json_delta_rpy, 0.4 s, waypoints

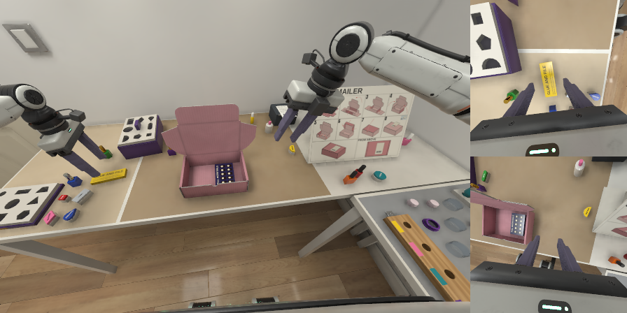R 525 -186 1001, 12 21 -97, 7 -98 -21, 46. L 547 477 881, 2 -8 -100, -97 -23 0, 77. Base. Head -3 47. Camera 150 -4 1321, 68 -4 -73, -5 -100 0

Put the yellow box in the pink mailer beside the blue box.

{"right": {"position": {"x": 0.1, "y": 0.2, "z": -0.1}, "rotation": {"roll": -0.1, "pitch": 0.0, "yaw": 0.0}}, "left": {"position": {"x": 0.5, "y": 2.1, "z": -41.5}, "rotation": {"roll": -0.3, "pitch": 0.1, "yaw": 0.7}, "grip": 0.52}, "head": {"pan": 0.1, "tilt": 0.1}}
